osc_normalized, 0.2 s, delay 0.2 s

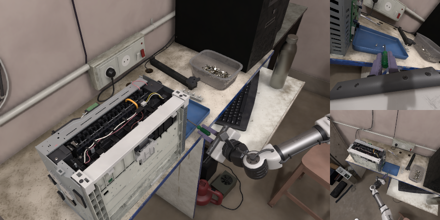R 824 -91 796, 93 -29 -22, -11 -79 60, 15. Camera 543 493 1521, 44 -57 -70, -80 -60 -1

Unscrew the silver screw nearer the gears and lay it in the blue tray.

[0.008, -0.004, 0.027, 0.038, 0.142, -0.014, 1.00]
